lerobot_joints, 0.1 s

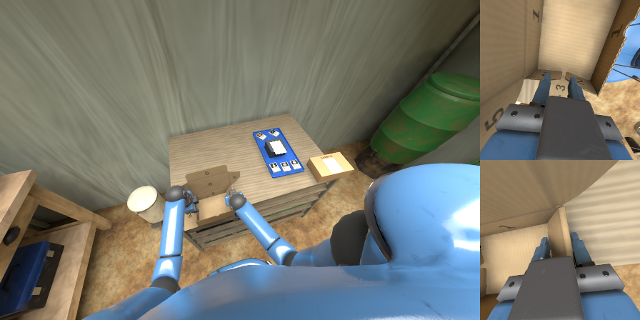R joints -21 -5 92 -12 -56 26, 500 -94 832, 55 3 -83, 0 -100 -3, 45. L joints -12 4 96 7 -91 -77, 480 107 876, 12 -14 -98, -99 -3 -12, 36. Torso joints 771. Base. Head -17 52. Camera 98 -23 1691, 59 -18 -79, -29 -96 0
{"right_j1.pos": -21.1, "right_j2.pos": -4.8, "right_j3.pos": 91.9, "right_j4.pos": -12.1, "right_j5.pos": -55.8, "right_j6.pos": 25.5, "right_grip.pos": 48, "left_j1.pos": -11.5, "left_j2.pos": 4.1, "left_j3.pos": 95.7, "left_j4.pos": 6.7, "left_j5.pos": -91.2, "left_j6.pos": -76.6, "left_grip.pos": 39, "t1.pos": 771.5, "forward.pos": 0.0, "left.pos": 0.0, "turn_left.pos": 0.0, "pan.pos": -17.1, "tilt.pos": 52.0}

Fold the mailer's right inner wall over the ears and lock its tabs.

{"right_j1.pos": -22.0, "right_j2.pos": -4.0, "right_j3.pos": 90.5, "right_j4.pos": -14.5, "right_j5.pos": -56.3, "right_j6.pos": 26.6, "right_grip.pos": 44, "left_j1.pos": -11.3, "left_j2.pos": 4.4, "left_j3.pos": 93.3, "left_j4.pos": 6.6, "left_j5.pos": -89.9, "left_j6.pos": -76.9, "left_grip.pos": 41, "t1.pos": 770.5, "forward.pos": 0.0, "left.pos": -0.1, "turn_left.pos": 0.0, "pan.pos": -17.1, "tilt.pos": 51.9}
